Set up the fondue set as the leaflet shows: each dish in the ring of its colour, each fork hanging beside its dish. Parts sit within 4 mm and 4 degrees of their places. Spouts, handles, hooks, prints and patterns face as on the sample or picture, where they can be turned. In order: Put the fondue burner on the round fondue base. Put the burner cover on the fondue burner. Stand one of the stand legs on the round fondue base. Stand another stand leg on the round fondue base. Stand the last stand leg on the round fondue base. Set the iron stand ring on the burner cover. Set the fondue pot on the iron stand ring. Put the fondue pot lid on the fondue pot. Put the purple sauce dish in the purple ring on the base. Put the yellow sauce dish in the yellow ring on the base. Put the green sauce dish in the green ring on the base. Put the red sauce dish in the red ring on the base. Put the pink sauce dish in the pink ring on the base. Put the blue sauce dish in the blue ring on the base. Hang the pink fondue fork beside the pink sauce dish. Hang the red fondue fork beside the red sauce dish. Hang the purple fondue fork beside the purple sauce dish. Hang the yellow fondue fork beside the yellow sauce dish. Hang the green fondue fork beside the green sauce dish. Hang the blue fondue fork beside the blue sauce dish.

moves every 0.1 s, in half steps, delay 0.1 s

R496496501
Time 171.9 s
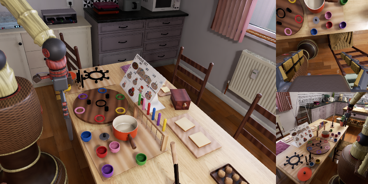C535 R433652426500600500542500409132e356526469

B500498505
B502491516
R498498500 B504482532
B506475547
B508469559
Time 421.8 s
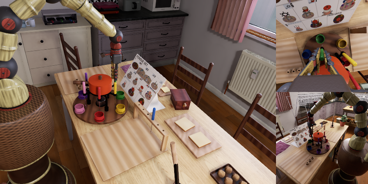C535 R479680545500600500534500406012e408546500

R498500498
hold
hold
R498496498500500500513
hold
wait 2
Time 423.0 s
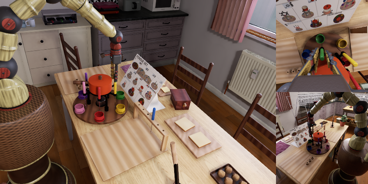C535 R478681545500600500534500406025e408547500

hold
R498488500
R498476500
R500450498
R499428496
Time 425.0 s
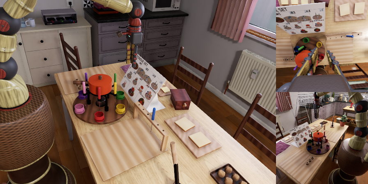C535 R506633507500600501545501411034e408536480

R561526413498492498500
R561528413498492498500
R561530413498492498500
R561534415500492498500
R558538418500492498500
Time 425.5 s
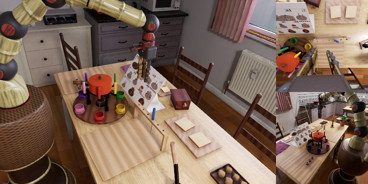C535 R523641484499600500552501414034e422545472

R553548423500492498500
R546556432499494496500
R530566456
R513570481498498498500
R502562498
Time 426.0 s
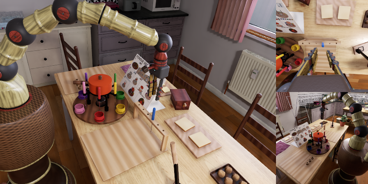C535 R537656465500600501557501418034e435557464

R496548503
R496528501
R496512499
R496502499
hold
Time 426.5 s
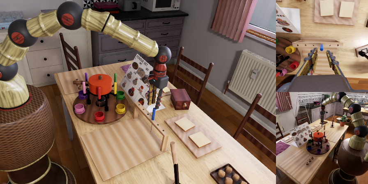C535 R538667465500600500557500418034e438562464

hold
hold
hold
R496496501
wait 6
R496504501
R496514501
R501538504
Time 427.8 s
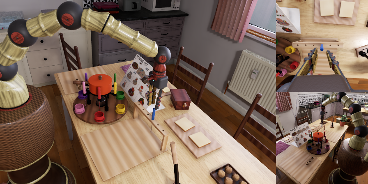C535 R537668465500600500557500418034e438562465

R505556505
R503562506
R503546504502500498466
R498526502
R498510500500500498500
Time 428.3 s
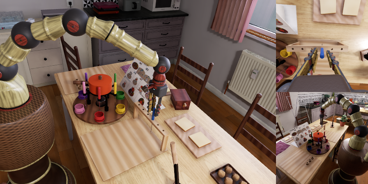C535 R539682466500600500557500418034e443569465

hold
hold
hold
R496496499
R496496499
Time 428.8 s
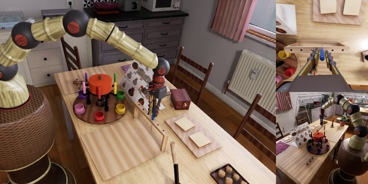C535 R539684466500600500557500418017e443569465

hold
hold
hold
hold
hold
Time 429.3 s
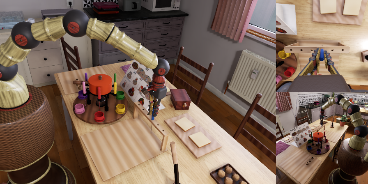C535 R539684466500600500557500418013e443569465

hold
hold
R496490501
R496482501
R496464499
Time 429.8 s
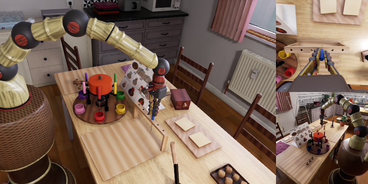C535 R539683466500600500557500418013e443569465

R498446498
R498430498
R496426501
R496438501
R496456501
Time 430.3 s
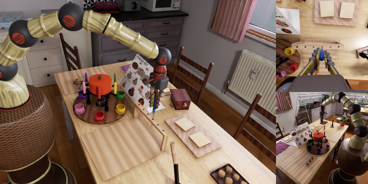C535 R539668466501600500557500418013e439563465

R498476500
R500484500
hold
hold
hold
hold
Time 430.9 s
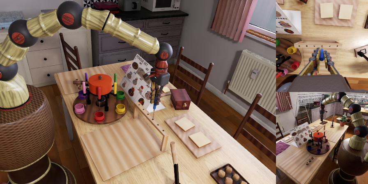C535 R539664466500600500557500418013e438561465

R496496499
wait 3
R496490501
R496480501
R496464501
R496450501
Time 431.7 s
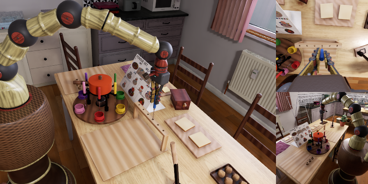C535 R539662466500600500557500418013e438561465

R493442505
R484440513500498500500
R465446533500494500500
R445452553500492500500
R430458570500492500500
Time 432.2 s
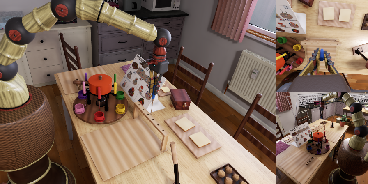C535 R536649470501600500559500419012e433554467

R425462577500490502500
R423470578500488502500
R425474575500488502500
R423476576500490502500
R423476578502490502500
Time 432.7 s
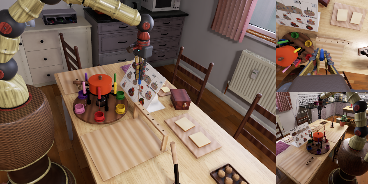C535 R515641492501600499567499426012e416541474

R421476580502488502500
R421476580500488502500
R421476580500490502500
R423476578500490502500
R423476578500490502500
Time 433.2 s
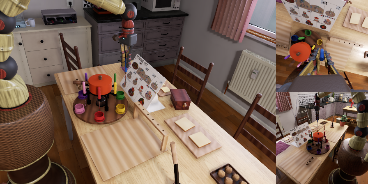C535 R495635513501600499574499433012e401533480

R423476578502488502500
R423476579502488502500
R423476579500488502500
R423478579500490500500
R421482580502490500500
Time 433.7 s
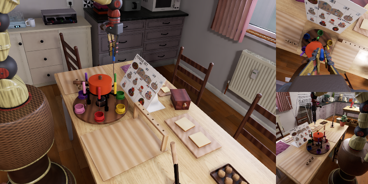C535 R475630534500600499581499441012e389528484

R421488578502488502500
R423496576500488502500
R433514567500490502500
R447532555502492502500
R471554530
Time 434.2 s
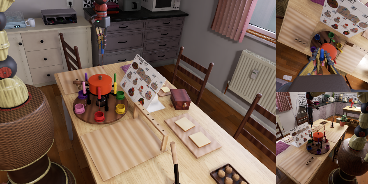C535 R456630554501600499586499449012e381527489

R489570508
R500566498
R501550496
R502526498
R497514496
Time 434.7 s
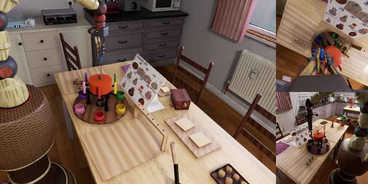C535 R454646557500600500586500450012e383530493

hold
hold
hold
hold
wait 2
R501498496
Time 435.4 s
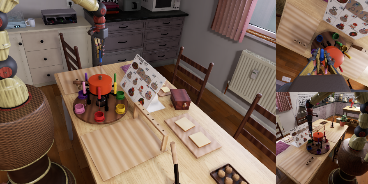C535 R453647557500600500587500450012e384530493

hold
R501498496
hold
hold
R500496498
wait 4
R498504498
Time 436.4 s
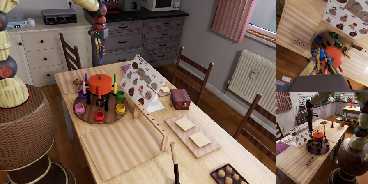C535 R454647557500600500587500450012e384531493

R498512498
R500518498
R500518498
R500522498
R499528496
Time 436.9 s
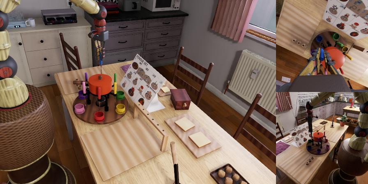C535 R454652557500600500587500450012e385532494

R499546496
R499564496
R500580498
R500584498
R499572496
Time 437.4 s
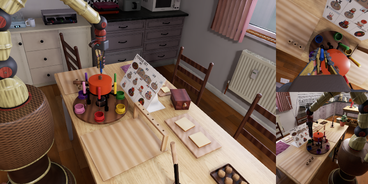C535 R454669557500600500586500450012e390536499

R497552496
R497528496
R497512496
hold
R500500498
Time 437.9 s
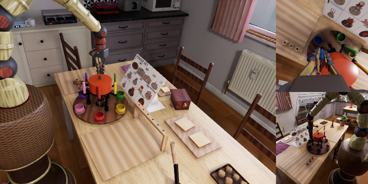C535 R454679556500600500587500450012e394541503

R500498498
hold
hold
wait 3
R500500498
R500504500
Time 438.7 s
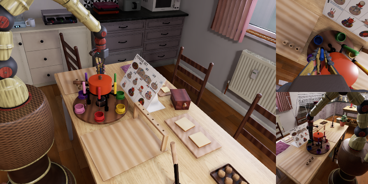C535 R454679557500600500587500450012e394541503

R500504500
R500502498
hold
hold
R500498498
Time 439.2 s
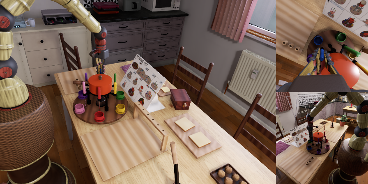C535 R454681557500600500587500450012e395542503

hold
hold
hold
hold
R498500498
hold
hold
R500500498500500500513
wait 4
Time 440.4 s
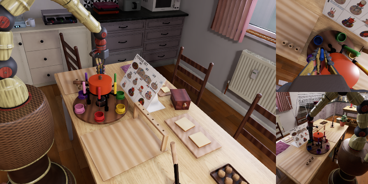C535 R454681557500600500587500450014e395542504

hold
hold
hold
hold
hold
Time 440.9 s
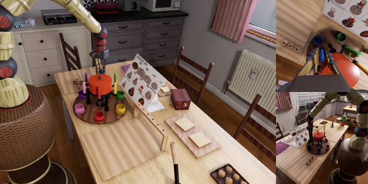C535 R454681557500600500587500450026e395542504

R500490498
R498478498
R498452498
R497430496
R500408498
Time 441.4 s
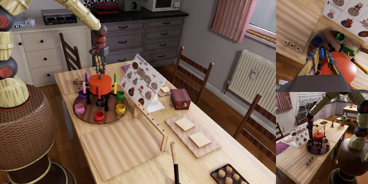C535 R454675557500600500587500450026e393540502

R499400494
R493412475
R485432450498500500540
R477458421498500500540
R473476401500500500540
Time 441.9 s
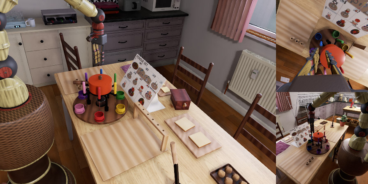C535 R452654550501600500587499450026e384531492

R470490392500500502540
R470494392498500502540
R470496394498500500540
R470494394498500500535
R468494392
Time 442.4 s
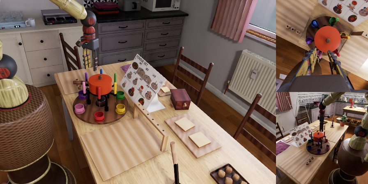C535 R444651522501600501587500450048e371525476

R467494390
R467496390
R470494392
R470496396
R472496404
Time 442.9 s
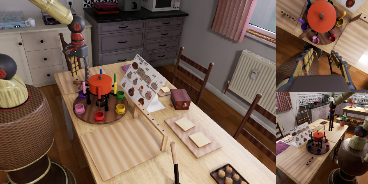C535 R435650494500600501587500450070e355523465

R477496423
R483496444
R491498465
R494498481
hold
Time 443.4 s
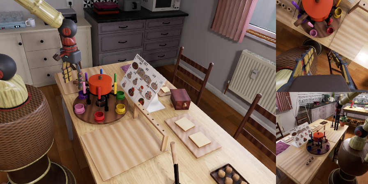C535 R431650478500600501587500450070e346523463

hold
hold
hold
hold
hold
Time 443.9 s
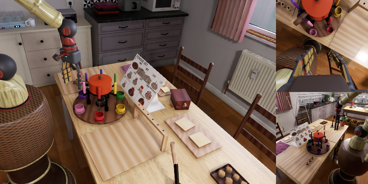C535 R430650478500600500587500450070e345523463

hold
hold
hold
hold
hold
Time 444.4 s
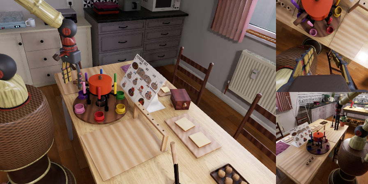C535 R431650478500600500587500450070e345523463

done
